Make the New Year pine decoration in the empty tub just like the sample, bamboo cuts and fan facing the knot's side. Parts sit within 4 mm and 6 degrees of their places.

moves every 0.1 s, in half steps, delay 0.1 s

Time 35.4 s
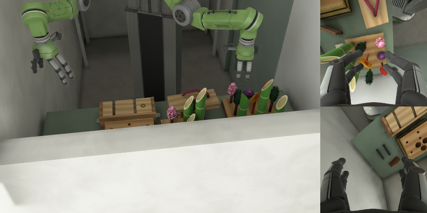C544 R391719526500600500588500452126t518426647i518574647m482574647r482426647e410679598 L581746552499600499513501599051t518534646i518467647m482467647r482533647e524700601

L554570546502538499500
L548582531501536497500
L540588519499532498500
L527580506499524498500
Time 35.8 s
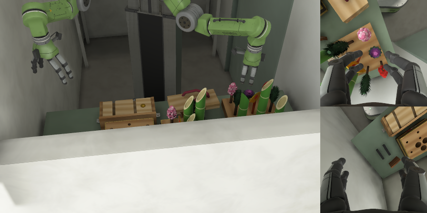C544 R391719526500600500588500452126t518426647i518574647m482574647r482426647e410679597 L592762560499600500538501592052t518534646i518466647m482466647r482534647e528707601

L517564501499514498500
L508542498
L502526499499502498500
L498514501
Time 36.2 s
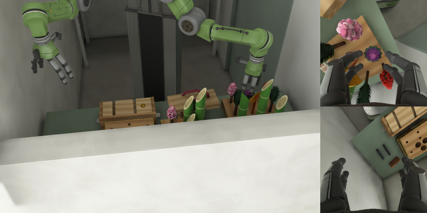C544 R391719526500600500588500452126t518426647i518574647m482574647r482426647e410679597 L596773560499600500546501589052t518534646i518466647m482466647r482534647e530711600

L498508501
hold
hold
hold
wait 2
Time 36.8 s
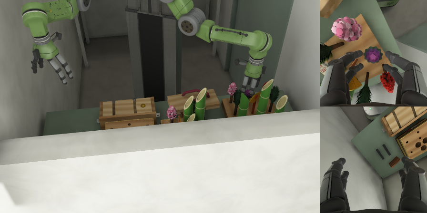C544 R391719526500600500588500452126t518426647i518574647m482574647r482426647e410679598 L596775560499600500546500589052t518534646i518466647m482466647r482534647e530712600

R497498505 L497498503
hold
hold
hold
L499514503t500497500i500503500m500503500r500497500
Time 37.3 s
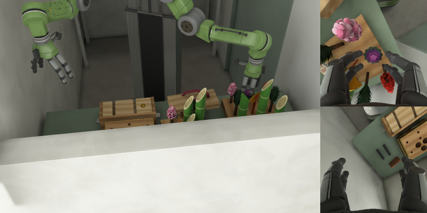C544 R391719526500600500588500452126t518426647i518574647m482574647r482426647e410679598 L595775560499600500546500589052t518534646i518466647m482466647r482534647e530712600

L497532503t500498500
L497536503t500495500i500508499m500508499r500492499
L498528501t500497500i500503500m500503500r500497500
L500516500499500498500t500496499i500505499m500505499r500495499
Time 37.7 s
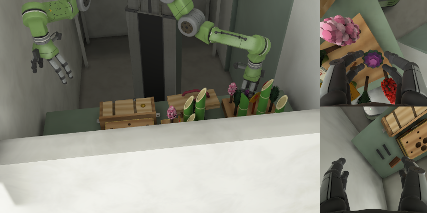C544 R391719526500600500588500452126t518426647i518574647m482574647r482426647e410679598 L595781560499600500546500589043t518530647i518471646m482471646r482529646e530713600

L499506503t500499500i500499500m500499500r500501500
hold
Lt500499501i500502501m500502501r500498501
Lt500496500i500504500m500504500r500496500
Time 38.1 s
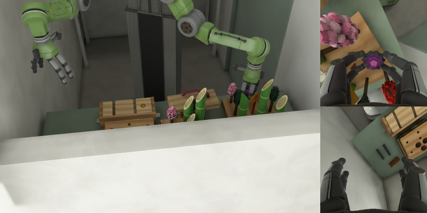C544 R391719526500600500588500452126t518426647i518574647m482574647r482426647e410679598 L595783560500600500546500589041t518529646i518472646m482472646r482528646e530713600

Lt500495500i500504500m500504500r500496500
Lt500498499
Lt500496499i500507498m500507498r500493498
Lt500493498i500512497m500513497r500488497
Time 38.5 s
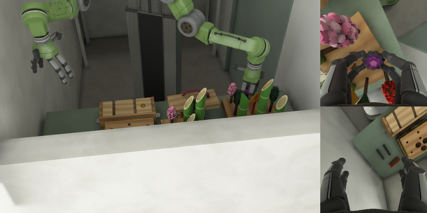C544 R391719526500600500588500452126t518426647i518574647m482574647r482426647e410679598 L595783560500600500546500589036t518526647i518474647m482473647r482526647e530713600

Lt500491497i500513496m500514496r500487496
Li500511497
Lt500492498m500512497
Lr500489497
hold
L499496503
L499482503
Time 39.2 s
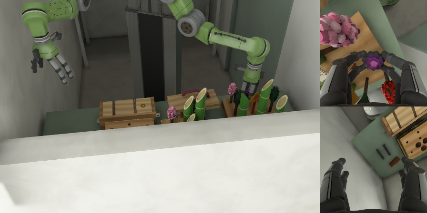C544 R391719526500600500588500452126t518426647i518574647m482574647r482426647e410679598 L595783560500600500546500589032t519524646i518476646m482475646r482524646e530713600

L499466503
L499452503
L498442501
L491428497500502500500
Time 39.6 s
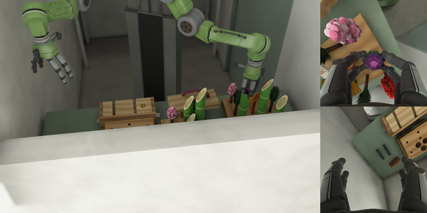C544 R391719526500600500588500452126t518426647i518574647m482574647r482426647e410679598 L595777560500600500546500589032t519524646i518476646m482475646r482524646e529712601

L480414490500504500500
L466404484501506502500
L455400478501508502500
L449402472501508502500e491468497
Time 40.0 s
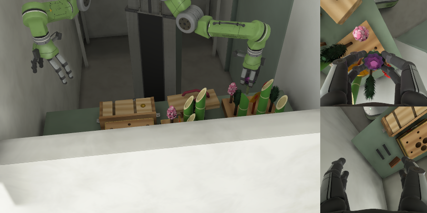C544 R391719526500600500588500452126t518426647i518574647m482574647r482426647e410679598 L591760558500600500548500587032t519524646i518476646m482475646r482524646e527708601

L444406467501508502500
L441412458501510502500
L436422451501510502500
L431438440501510502500
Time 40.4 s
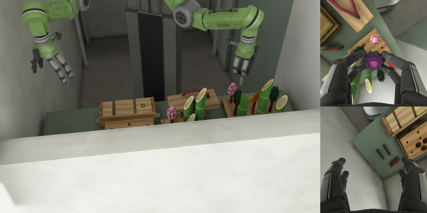C544 R391719526500600500588500452126t518426647i518574647m482574647r482426647e410679598 L582743552501600500553500585032t519524646i518476646m482475646r482524646e525701601

L423454430499510503500
L415464430499510503500
L410472434499510503500
L404476442501510502500
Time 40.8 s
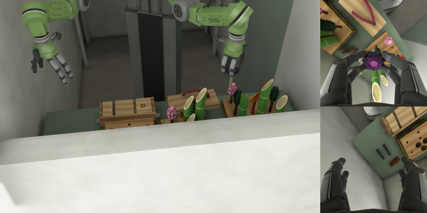C544 R391719526500600500588500452126t518426647i518574647m482574647r482426647e410679598 L565731537501600500560500580032t519524646i518476646m482475646r482524646e523692598

L400478448499510503500
L396478455498510501500
L392480463498510501500e484486488
L390484470499510503500e484494488
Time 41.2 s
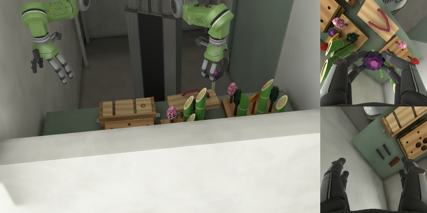C544 R391719526500600500588500452126t518426647i518574647m482574647r482426647e410679598 L548727527500600500565500576032t519524646i518476646m482475646r482524646e520688595

L388490477499510503500e484498488
Re499498498 L387500481501508502500e481508487
L386508485501508502500
L389518487499510503500
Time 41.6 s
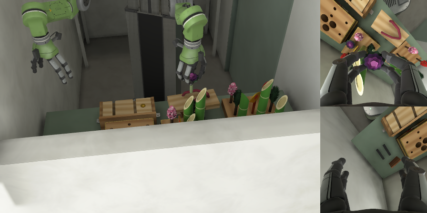C544 R391719526500600500588500452126t518426647i518574647m482574647r482426647e410679598 L522724520501600500570499571032t519524646i518476646m482475646r482524646e517687593

L390526489499510503500
L390534490499510503500
L391536492501510502500
L393538492501508502500
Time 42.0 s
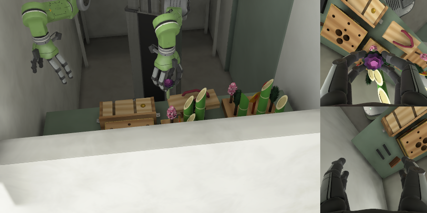C544 R391719526500600500588500452126t518426647i518574647m482574647r482426647e410679598 L499729517501600500575500566032t519524646i518476646m482475646r482524646e512689590

L394542489499508503500
L396546489498510501500
L398546490498510501500
L412546492499508503500
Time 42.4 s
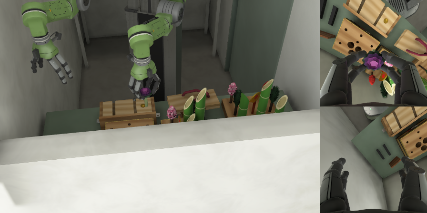C544 R391719526500600500588500452126t518426647i518574647m482574647r482426647e410679598 L477738515501600500579499562032t519524646i518476646m482475646r482524646e505692585

L429546495499506503500
L457542497
L480534498i501510497m501512496r501489497
L496526501
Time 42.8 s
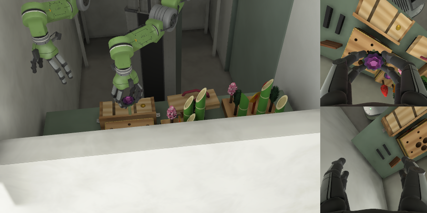C544 R391719526500600500588500452126t518426647i518574647m482574647r482426647e410679598 L463746514501600500581499558032t519524646i518476646m482475646r482524646e499695580

L501518502
L501510502
L501506502
hold
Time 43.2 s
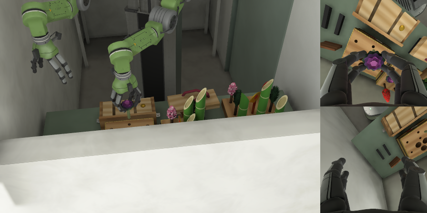C544 R391719526500600500588500452126t518426647i518574647m482574647r482426647e410679598 L461751514500600500581500558032t519524646i518477646m482476646r482524646e499697581

hold
Lt499493498i501510497m501512497r501489497
Li501510497m501512497r501489497
Li501510497m501512497r501489497
Li501510497m501512496r501489497
L503498501i501510497m501512496r501489497
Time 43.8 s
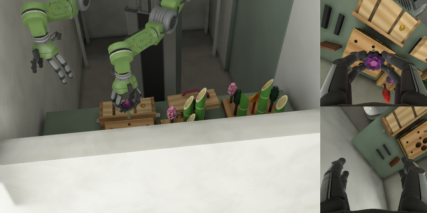C544 R391719526500600500588500452126t518426647i518574647m482574647r482426647e410679598 L461752514500600500581500558032t518524646i518477646m482475646r482524646e499697581

Li501510497m501512496r501489497
Li501510498m501512497r501489497
Li501510498m501512497r501489497
Li501510498m501512497r501489497
Li501510497m501512497r501489497
L501508502i501510497m501512496r501489497
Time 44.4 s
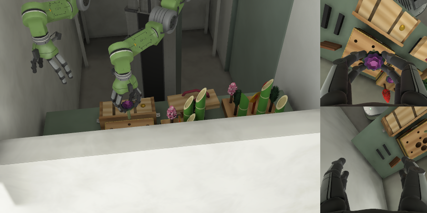C544 R391719526500600500588500452126t518426647i518574647m482574647r482426647e410679598 L461752513500600500581500558032t518524646i518476646m482475646r482524646e499697581

L497522505i501510497m501512496r501489497
L495530506i501510497m501512496r501489497
L495528506i501510497m501512497r501489497
L499522504i501510497m501512497r501489497
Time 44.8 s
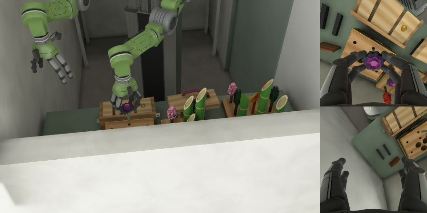C544 R391719526500600500588500452126t518426647i518574647m482574647r482426647e410679598 L461757514500600500581500558032t518524646i518477646m482475646r482524646e499698581

L499518504i501510497m501512497r501489497
L501514502i501510497m501512497r501489497
L500514500i501510497m501512497r501489497
L501514502i501510497m501512497r501489497
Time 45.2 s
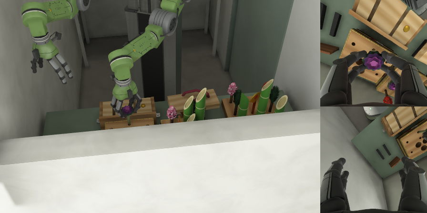C544 R391719526500600500588500452126t518426647i518574647m482574647r482426647e410679598 L460761514500600500581500558032t518524646i518477646m482475646r482524646e499700581

L501514502i501510497m501512496r501489497
L501510502i501510497m501512496r501489497
L503506501i501510497m501512496r501489497
Li501510497m501512497r501489497
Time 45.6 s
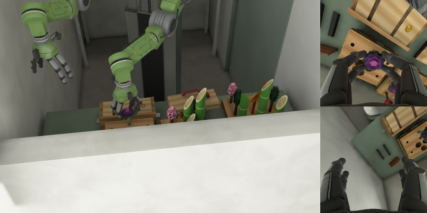C544 R391719526500600500588500452126t518426647i518574647m482574647r482426647e410679598 L460763514500600500581500558032t518524646i518477646m482476646r482524646e499700581

Li501510497m501512497r501489497
Li501510497m501512497r501489497
L501506502i501510497m501512497r501489497
L501520502i501510497m501512497r501489497
L501534502i501510497m501512497r501489497
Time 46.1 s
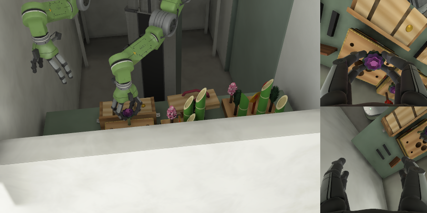C544 R391719526500600500588500452126t518426647i518574647m482574647r482426647e410679598 L461764514500600500581500558032t518524646i518477646m482475646r482524646e499701581

L501542502i501510497m501512496r501489497
L503538501i501510497m501512496r501489497
L503528501i501510497m501512496r501489497
L501516502t500496499i501505499m501506499r501494499
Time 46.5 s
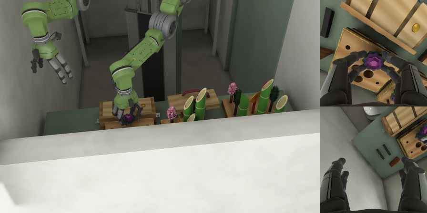C544 R391719526500600500588500452126t518426647i518574647m482574647r482426647e410679598 L461773514500600500581500558032t518524646i518477646m482476646r482524646e499703581

L501506502t500499500i500500501m500500501r500499500
Lt500501500i500499500m500499500r500501500
Lt500502500i500499500m500499500r500502500
Lt500503500i500498500m500498500r500502500
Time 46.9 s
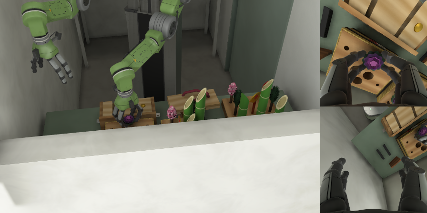C544 R391719527500600500588500452126t518426647i518574647m482574647r482426647e410679598 L461774514500600500581500558034t519525646i518475646m482474646r482526646e499703581

Lt500503500i500497500m500497500r500503500
Lt500503500i500496500m500496500r500503500
Li500496500m500497500r500503500
Lt500502500i500497500
